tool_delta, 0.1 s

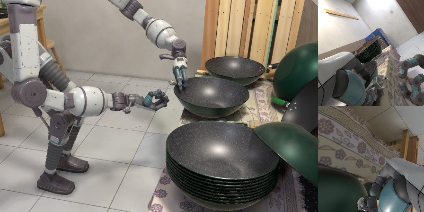R 49 745 1570, 83 -55 8, 48 79 38, 0, tips 24 45 133, 27 72 135, 9 54 93. L 120 718 1600, 8 86 -50, -5 51 86, 8, tips 24 -55 152, 25 -103 157, 3 -63 151. Base. Camera 1347, 1 46 89, 100 -2 0

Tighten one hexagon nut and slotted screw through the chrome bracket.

R500500500500500500501t500500500i499500500m500500500 L500500500500500500492t498496498i500500500m501502499 B500500500
